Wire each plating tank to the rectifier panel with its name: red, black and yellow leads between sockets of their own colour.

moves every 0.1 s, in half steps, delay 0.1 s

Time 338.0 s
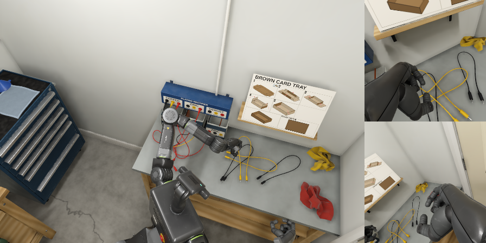C554 R600810335490542590599501511010t517529606i518564608m506543574r490540566l478539559e553836231 L576857448541589480445507417009t517470606i518435608m507457574r490460566l479461560e475807477

L503542465494562500500
L505542463494562503500
L505542463494562503500
L506542465494560503500
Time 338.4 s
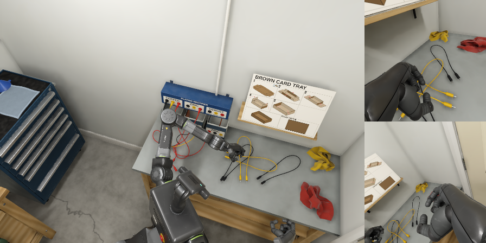C554 R600810335490542590599501511010t517529606i518564608m506543574r490540566l478539559e553836231 L577866440528588462416504447009t517470606i518435608m507457574r490460566l479461560e472814480

L506544465496560501500
L505552463497560503500
L505560463497560503500
L504568472497546500500
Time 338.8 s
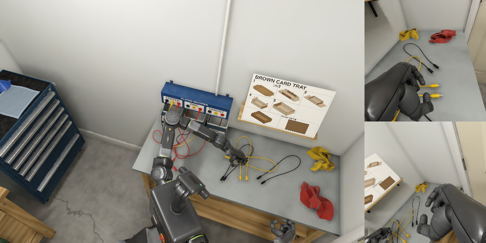C554 R600810335490542590599501511010t517529606i518564608m506543574r490540566l478539559e553836231 L577875432508587452401501484009t517470606i518435608m507457574r490460566l479461560e477821481

L501572480497530500500e531548502
L498562491500516500500e521532500
L497542497
L497520500
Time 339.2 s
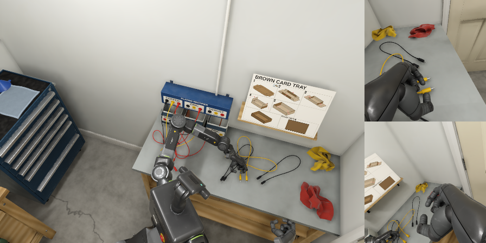C554 R601810336490542590599501511010t517529606i518564608m506543574r490540566l478539559e553836231 L578888428496587450400500508009t517470606i518435608m507457574r490460566l479461560e484830482

L497506500
hold
hold
hold
L506508500
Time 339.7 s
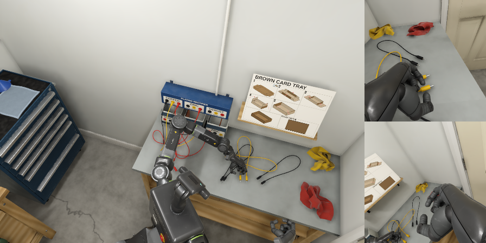C554 R600810336490542590599501511010t517529606i518564608m506543574r490540566l478539559e553836231 L577891428496587450400500508009t517470606i518435608m507457574r490460566l479461560e485831482

L513518499499498499500
L521532500
L524538500
L518538500
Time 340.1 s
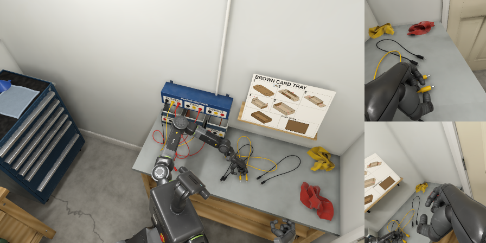C554 R600810336490542590599501511010t517529606i518564608m506543574r490540566l478539559e553836231 L580894428496586450400500507009t517470606i518435608m507457574r490460566l479461560e487833481

L508530500500498500500
L501522501
L499520501
L500516500
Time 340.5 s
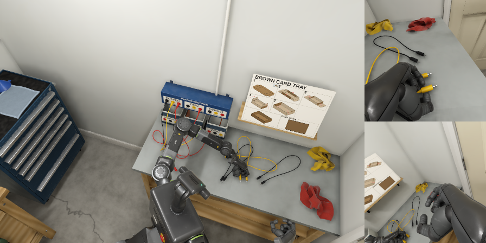C554 R601810336490542590599501511010t517529606i518564608m506543574r490540566l478539559e553836231 L583901427496586450400500507009t517470606i518435608m507457574r490460566l479461560e490837480

L501514499e504520499
hold
hold
hold
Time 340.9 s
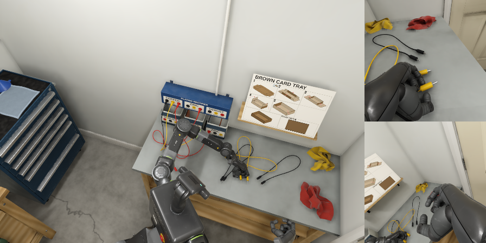C554 R600810335490542590599501511010t517529606i518564608m506543574r490540566l478539559e553836231 L583903427497586450400500507009t518470606i518436607m507457574r490460566l479461560e491840480

hold
Lt500496501i501504501
hold
Li501505500
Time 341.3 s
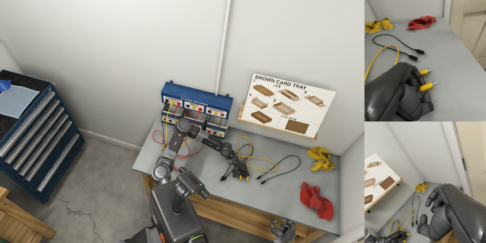C554 R600810335490542590599501511010t517529606i518564608m506543574r490540566l478539559e553836231 L583903427497587450400500507007t518469606i518438608m507457574r490460566l479461560e491840480

Lt499497500i500505500
Li500505500
Lt499501500i500501500
Lt500497498i501505498m500500499r500500499l500500499
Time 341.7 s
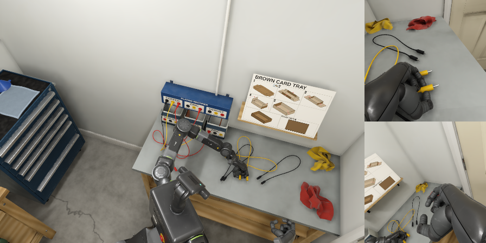C554 R600810335490542590599501511010t517529606i518564608m506543574r490540566l478539559e553836231 L583903427497587450400500507003t518467607i518442608m507457574r490460566l479461560e491840480

Lt501491496i502509495m500500497r500500497l500500497
Lt501488494i502512493l501500497
Li502511494m500500497r500500497
L497498500m500500497r500500497l501499497
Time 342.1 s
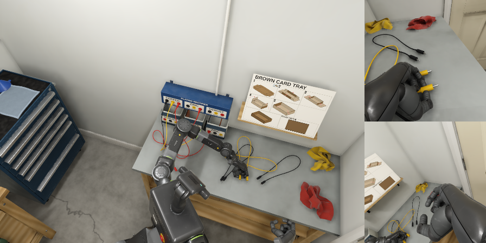C554 R600810335490542590599501511010t517529606i518564608m506543574r490540566l478539559e553836231 L583904427497587450400500507001t518466605i519444607m507457571r490460564l479461557e491840480

L497490500m500500497
L499480501t500489495m500500497r500500497
L499470501t500493497i497508496m500500497r500500497l500500498
L497460500497498500500t500496498i496505498m500500497l500500498
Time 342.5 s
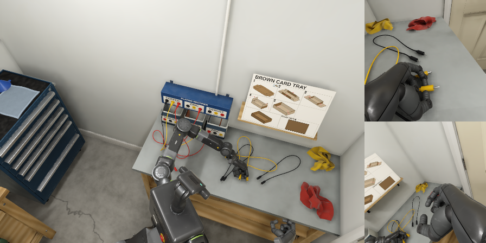C554 R601810336490542590599501511010t517529606i518564608m506543574r490540566l478539559e553836231 L583902427497587450400500507000t517465606i523444607m507457568r490460560l479460554e491839480

L499448499496492501500m500500497r500499497l500500498
L499432499492480500500t501495498m500500497l500499498
L497416500486468499500m500499498
L496408501483460499500e466432501
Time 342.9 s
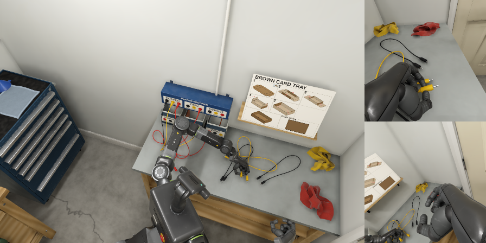C554 R601810336490542590599501511010t517529606i518564608m506543574r490540566l478539559e553836231 L584891427501584446400500498001t518466606i518443608m507457564r490459557l479460552e488834481

L496404501482458498500m500498499r499499499l500499499e468426497
L496408498483460496500
L496414498483462496500
L497428500486466496500i501506497r500498499
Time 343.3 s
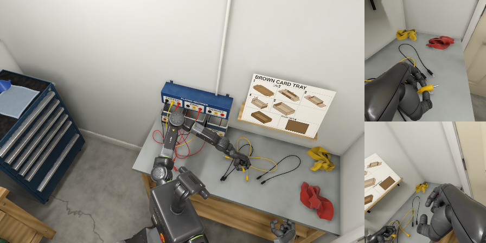C554 R600810335490542590599501511010t517529606i518564608m506543574r490540566l478539559e553836231 L584873427518578440404500471002t518466606i518443608m507455563r490458556l478458551e482821481

L499446501489474497500
L499468501493484498500
hold
L497494500499498499500
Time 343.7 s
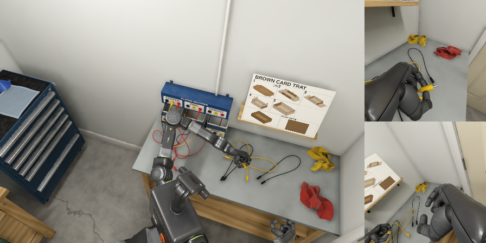C554 R600810335490542590599501511010t517529606i518564608m506543574r490540566l478539559e553836231 L584864427529573439410500457002t518466606i518443608m507455563r490457556l478458551e478816480

hold
hold
B500499501
B497493510
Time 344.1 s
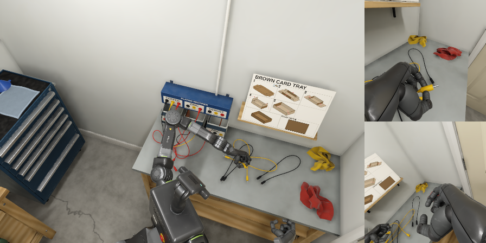C554 R600810336490542590599501511010t517529606i518564608m506543574r490540566l478539559e553836231 L584864427530573439410500457002t518466606i518443608m507455563r490457556l478458551e478816480

B491481527
B486468545
B483458556
B482454561
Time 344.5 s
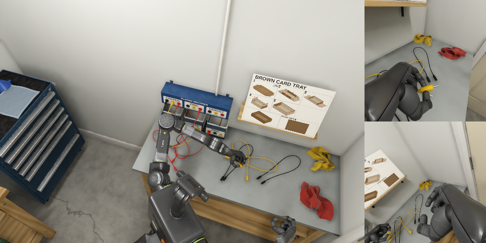C554 R601810338482542589598500520010t517529606i518564608m506543574r490540566l478539559e561836229 L576864427535573441414500449002t518466606i518443608m507455563r490457556l478458551e468816472

B482456559
B485464551
B490475536
B496489517
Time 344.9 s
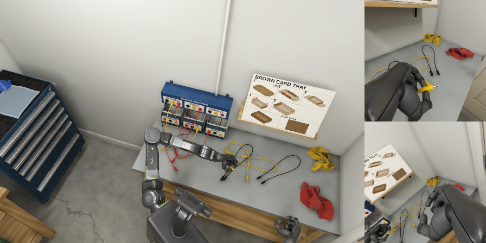C554 R604810337468542585594501535010t517529606i518564608m506543574r490540566l478539559e582836226 L565863422544573448424500435002t518466606i518443608m507455563r490457556l478458551e450816450

hold
hold
hold
hold
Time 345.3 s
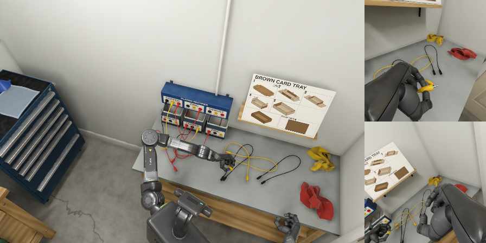C554 R603810340466542584593500537010t517529606i518564608m506543574r490540566l478539559e586836227 L563864424545573448425500434002t518466606i518443608m507455563r490457556l478458551e446817446

hold
hold
hold
hold
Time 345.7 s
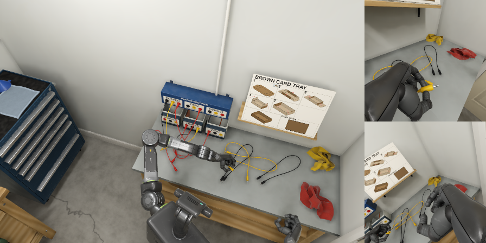C554 R604810339466542584593501537010t517529606i518564608m506543574r490540566l478539559e586836226 L564864423545573449425500434002t518466606i518443608m507455563r490457556l478458551e447816446

L495502507501494501500t501493497i502507497
L494504511500484503500t501492496i502508496
L489508521500472506500
L487510528500460508500
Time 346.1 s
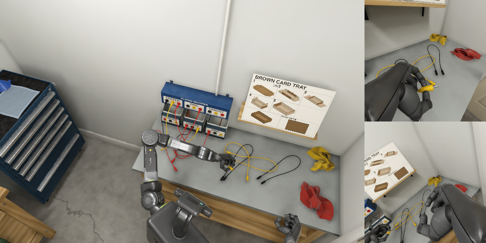C554 R604810339466542584593501537010t517529606i518564608m506543574r490540566l478539559e586836226 L563864424547574452429499429002t518466606i520443608m507455563r490457556l478458551e447816446

L484516539498450510500
L484518542498444510500
L482518546498440510500e521490500
L483518544497438511500t501491496i501509495e536484498
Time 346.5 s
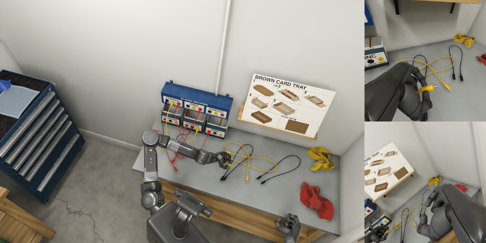C554 R604810339466542584593501537010t517529606i518564608m506543574r490540566l478539559e586836226 L561868433556577468457494410002t518466606i520443608m507455563r490457556l478458551e447817446

L483518544497438511500t501490495i501511494e538482498
L483520544494440511500t501488494i501512493e545488497
L482520546492440510500t502486493i502513492e547490495
L482522546491440508500t502485492i502515491e547492495
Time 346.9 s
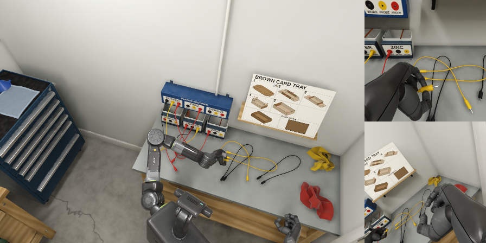C554 R604810339466542584593501537010t517529606i518564608m506543574r490540566l478539559e586836226 L558872442559580490497490401001t517465606i520444608m507455563r490457556l478458551e454815446

L482522546491438508500t502489495i501511494
L482522546491438508500t502491496i502509495
L483522544490440507500t502492497i501508496
L485524546488440505500
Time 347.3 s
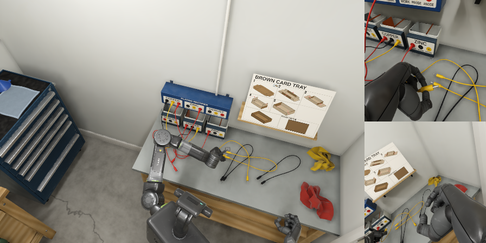C554 R604810339466542584593501537010t517529606i518564608m506543574r490540566l478539559e586836226 L555877452555583508538484409002t518465606i519444608m507455563r490457556l478458551e464814445

L485524546489440502500
L483524547489440502500t501492496
L482526549487440501500
L483528550489440499500e539518495
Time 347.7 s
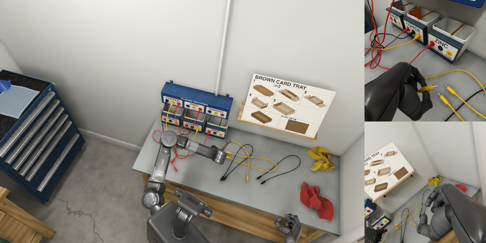C554 R604810339466542584593501537010t517529606i518564608m506543574r490540566l478539559e586836226 L552882462547585523571479433002t518466606i519444609m507455563r490457556l478458551e472817444

L487530557490440498500e540520494
L492530563490444498500
L498530569492454497500t501491496i501509495
L503528572495468497500t502489495i502510494
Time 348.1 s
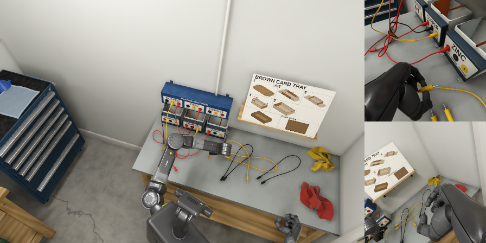C554 R604810339466542584593501537010t517529606i518564608m506543574r490540566l478539559e586836226 L550888474537587532591474466002t518466606i519444609m507455563r490457556l478458551e480821443

L509522570497482497500t502488494i503512493
L514518563t502486493i503513492
L514512549t501485491i503515490
L511508536t501486493i503513492
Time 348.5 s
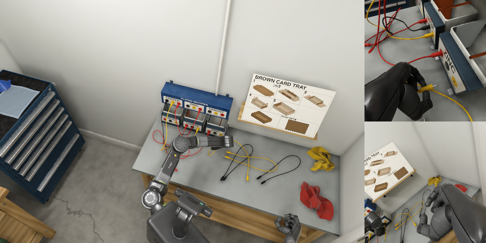C554 R604810339466542584593501537010t517529606i518564608m506543574r490540566l478539559e586836226 L552893487534587535593473478001t518465606i518444608m507455563r490457556l478458551e487827442

L505502520t501488493i502512492
Lt501492497i501508496
Lt501493497
Li498508495
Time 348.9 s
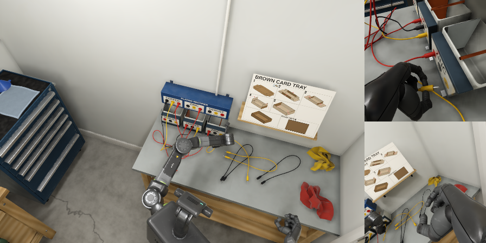C554 R604810339466542584593501537010t517529606i518564608m506543574r490540566l478539559e586836226 L553894490534587535593473477001t517465606i521444609m507455563r490457556l478458551e490830440

L497498500500500500500
hold
L498498504
L501498510
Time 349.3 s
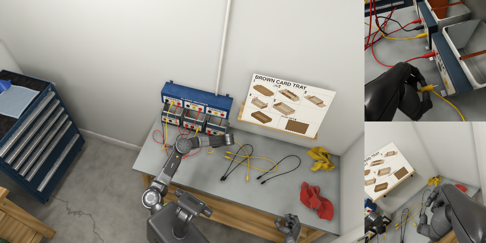C554 R604810339466542584593501537010t517529606i518564608m506543574r490540566l478539559e586836226 L553894490534587535593473477002t518466606i519444608m507455563r490457556l478458551e490830440

L502496514500498500500
L503496516
L503496516
L502498514
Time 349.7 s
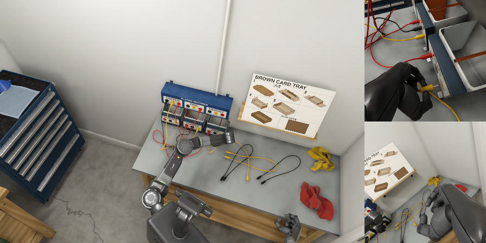C554 R604810339466542584593501537010t517529606i518564608m506543574r490540566l478539559e586836226 L554893493534587535594473478002t518466606i519444608m507455563r490457556l478458551e492831439

L501498513
L502496511501500499500
L502494509
hold
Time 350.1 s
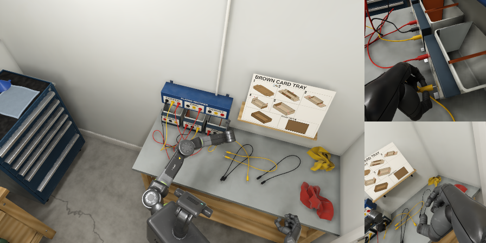C554 R604810339466542584593501537010t517529606i518564608m506543574r490540566l478539559e586836226 L555893495534587535594473478002t517466606i519444608m507455563r490457556l478458551e494832439

Lt502490495i501509494
Lt502488494i502512493
Lt502487493i503513492
Lt502483491i503517490
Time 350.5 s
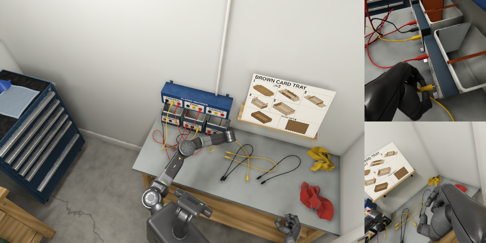C554 R604810339466542584593501537010t517529606i518564608m506543574r490540566l478539559e586836226 L555893495534587536594473478001t517465606i518444608m507455563r490457556l478458551e494832438

L497494503t503477486i505522484
L498492504
L500492506t504477485i505522483
L501494507
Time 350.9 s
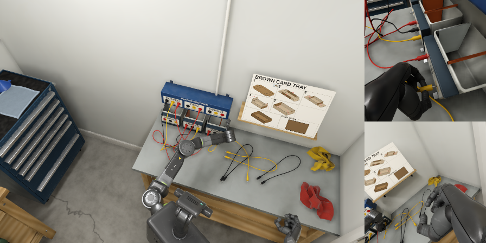C554 R604810339466542584593501537010t517529606i518564608m506543574r490540566l478539559e586836226 L555893496534587536594473478000t516464606i519444608m507455563r490457556l478458551e494832438

L501494510
L501494516
L503494521
L503496521
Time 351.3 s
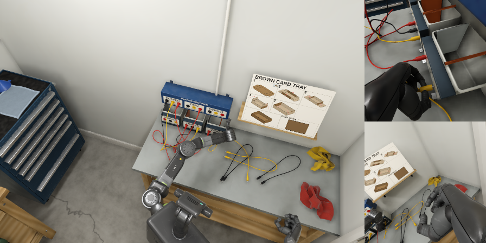C554 R604810339466542584593501537010t517529606i518564608m506543574r490540566l478539559e586836226 L556892497534587535594473478000t516464605i519443608m507455563r490457556l478458551e496832438

L503496521
L503498521
L504498523
L504498523
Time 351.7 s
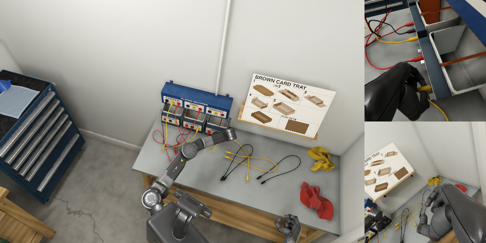C554 R604810339466542584593500537010t517529606i518564608m506543574r490540566l478539559e586836226 L556892499534587535594473478000t513463605i518443608m507455563r490457556l478458551e498834436

hold
hold
hold
L499498511
L497498508
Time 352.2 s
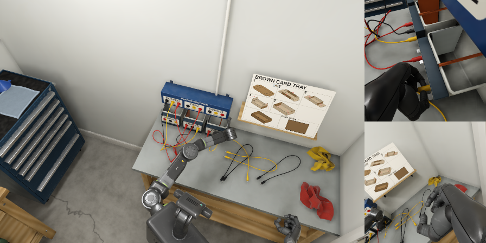C554 R603810339466542584593500537010t517529606i518564608m506543574r490540566l478539559e586836226 L557892499534587536594473478000t513463604i518443608m507455563r490457556l478458551e500835435

L496498504
L496498501
hold
hold
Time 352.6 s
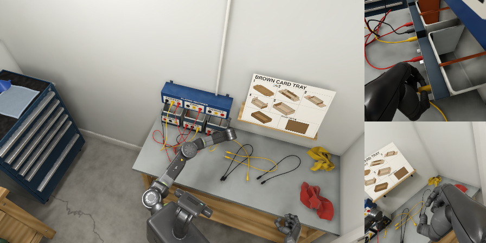C554 R604810339466542584593501537010t517529606i518564608m506543574r490540566l478539559e586836226 L557892499534587536594473478000t514464605i519443608m507455563r490457556l478458551e498834436

L497496503
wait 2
Lt506480488i505520486m500501501r500500501l500500501
Lt505490495i502510493m500501505r500501502l501502502
Lt504502500i500497498m500502508r500502505l501502505
L497498503t503507503i499492500m500500506r500503508l501502508
Lt503508503i499492500m500500503r500502507
